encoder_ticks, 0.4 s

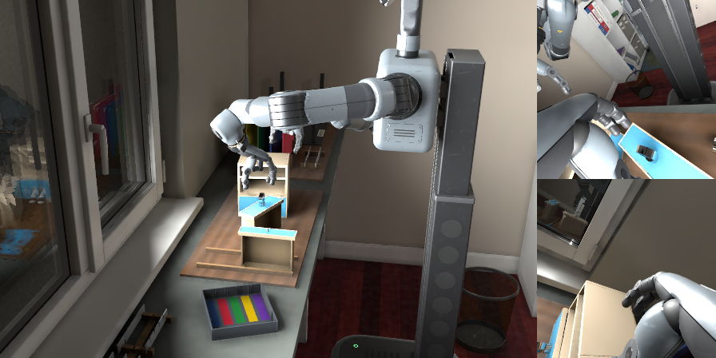R joints 11 44 -55 144 -17 -102 83, 422 -131 265, 25 -1 -97, 91 -33 23, 70, tips 17 3 123, 27 90 125, 6 90 124, -13 40 67. L joints 77 54 -84 100 126 -69 -88, 470 75 205, 1 0 -100, 73 68 1, 71, tips 17 -3 123, 28 -90 125, 6 -90 124, -13 -40 67. Torso joints 720. Base. Camera 99 1905 967, 17 -91 -37, -98 -18 1
2175,2551,1421,3688,1849,886,2989,70,17,3,123,27,90,125,6,90,124,-13,40,67,2925,2660,1093,3182,3477,1261,1048,71,17,-3,123,28,-90,125,6,-90,124,-13,-40,67,720,0,0,2048

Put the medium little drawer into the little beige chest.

2021,2403,1547,3683,1718,933,2770,71,17,3,123,28,90,125,6,90,124,-13,40,67,2934,2760,1048,3306,3422,1499,1343,71,17,-2,123,27,-91,125,6,-91,124,-13,-41,66,721,0,0,2048
